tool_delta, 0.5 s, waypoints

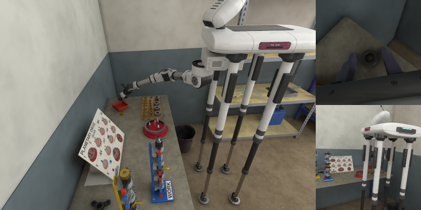R -396 827 1436, -59 71 39, 55 0 83, 50. Base. Camera 845, -2 54 84, 100 3 0

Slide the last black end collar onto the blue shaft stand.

R499500501499500501473 B500500500
